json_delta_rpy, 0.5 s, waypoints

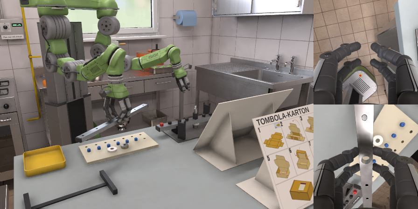R 513 -295 178, 0 0 -100, -100 0 0, 19, tips 18 -17 146, 18 18 146, -18 18 146, -18 -17 146. L 500 408 139, 24 24 -94, 71 -70 1, 17, tips 18 16 146, 18 -17 147, -18 -16 147, -18 17 147. Base. Camera 1153 -1068 554, -48 82 -31, 86 50 -1

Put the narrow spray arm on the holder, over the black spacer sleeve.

{"right": {"position": {"x": 8.7, "y": 125.0, "z": 13.0}, "rotation": {"roll": 0.4, "pitch": 0.1, "yaw": 10.4}, "grip": 0.03, "thumb": {"thumb_x": 0.0, "thumb_y": 24.8, "thumb_z": -12.8}, "index": {"index_x": 0.0, "index_y": -37.4, "index_z": -21.4}, "middle": {"middle_x": 0.0, "middle_y": -37.5, "middle_z": -21.5}, "ring": {"ring_x": 0.0, "ring_y": 37.0, "ring_z": -21.0}}, "left": {"position": {"x": -0.1, "y": 0.0, "z": 0.1}, "grip": 0.13, "thumb": {"thumb_x": 0.0, "thumb_y": -0.1, "thumb_z": 0.0}, "index": {"index_x": 0.0, "index_y": -0.1, "index_z": 0.0}, "middle": {"middle_x": 0.0, "middle_y": -0.5, "middle_z": 0.3}, "ring": {"ring_x": 0.0, "ring_y": -0.3, "ring_z": -0.1}}, "base": {"forward": 0.0, "left": 0.2, "turn_left": 0.0}}
